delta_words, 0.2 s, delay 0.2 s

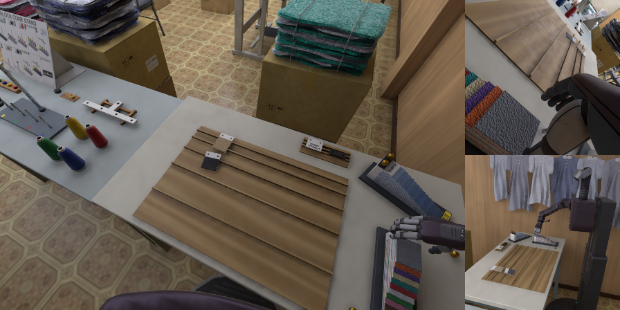R 455 564 132, 3 100 7, -90 -1 44, 76, tips 12 -5 104, 17 83 105, 3 83 105, -11 82 102, -23 81 89. Base. Head 15 54. Camera 1438, 0 81 58, 100 0 0

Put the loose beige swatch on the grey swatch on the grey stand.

R left 42 up 47 away 74 cw 7 open 2t501500500i500501500m500501500r500502500l499503499 B500500500
